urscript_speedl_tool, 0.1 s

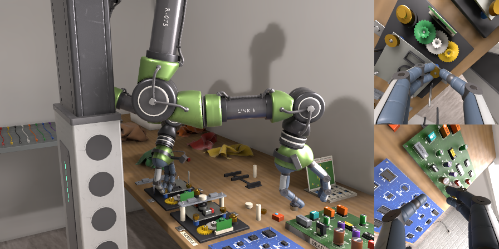R 295 382 844, 41 91 -1, 91 -41 -9, 37, tips 0 -28 145, 12 27 146, -12 26 146. L -85 489 1176, 1 100 0, -46 1 -89, 9, tips 0 13 145, 12 -12 146, -12 -13 146. Base. Camera 1330, 0 22 98, 100 2 0

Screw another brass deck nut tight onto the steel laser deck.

speedl(in_tool([0.000, 0.000, 0.000, 0.00, 0.00, 0.00]), a=5) # right
rq_move(181) # right
set_thumb([0.000, 0.000, 0.000]) # right
set_index([0.000, 0.000, 0.000]) # right
set_middle([0.000, 0.000, 0.000]) # right
speedl(in_tool([0.005, -0.001, 0.001, 0.01, 0.02, 2.11]), a=5) # left
rq_move(255) # left
set_thumb([0.000, 0.000, 0.000]) # left
set_index([0.000, 0.000, 0.000]) # left
set_middle([0.000, 0.000, 0.000]) # left
set_base([0.000, 0.000, 0.00])
